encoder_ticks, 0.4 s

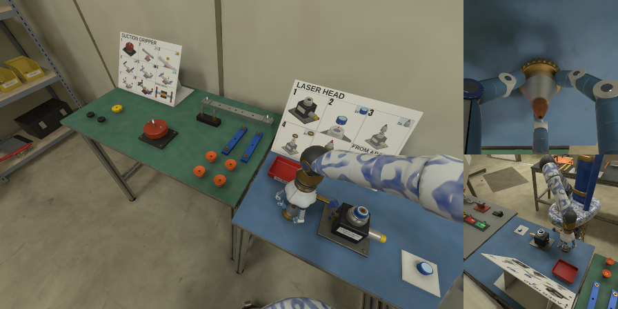R joints -5 37 54 110 -38 52 -93, 353 313 33, -1 0 -100, -99 16 1, 39, tips 0 -28 146, 23 13 146, -24 14 146. Torso joints 495. Base. Camera -8 210 667, 44 50 -75, 75 -66 0
1991,2474,2663,3304,1617,2644,993,39,0,-28,146,23,13,146,-24,14,146,495,0,0,2048

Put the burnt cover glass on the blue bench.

2035,2426,2720,3275,1672,2713,951,45,0,-31,146,27,15,146,-26,15,146,496,0,0,2048
